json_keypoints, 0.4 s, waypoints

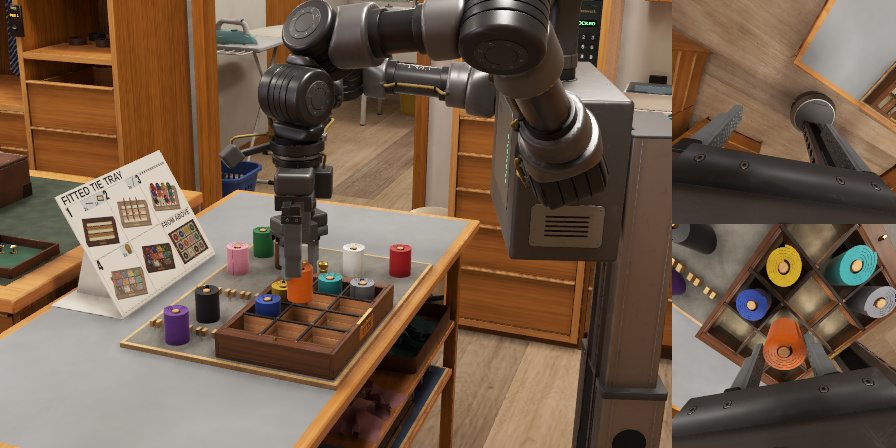R 511 -139 161, 0 -1 -100, -77 -64 0, 53. L 449 474 444, 0 0 -100, 0 -100 0, 110. Base. Camera 328 1629 894, 6 -94 -34, -100 -6 0
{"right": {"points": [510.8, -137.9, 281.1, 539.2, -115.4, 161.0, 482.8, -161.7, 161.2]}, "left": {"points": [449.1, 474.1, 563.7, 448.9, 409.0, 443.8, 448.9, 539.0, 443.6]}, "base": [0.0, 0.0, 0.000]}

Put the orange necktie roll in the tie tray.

{"right": {"points": [506.6, -129.2, 265.1, 530.9, -108.6, 145.1, 481.9, -149.0, 145.1]}, "left": {"points": [448.8, 473.9, 564.5, 448.8, 408.9, 444.6, 448.8, 538.9, 444.5]}, "base": [0.0, 0.0, -0.001]}
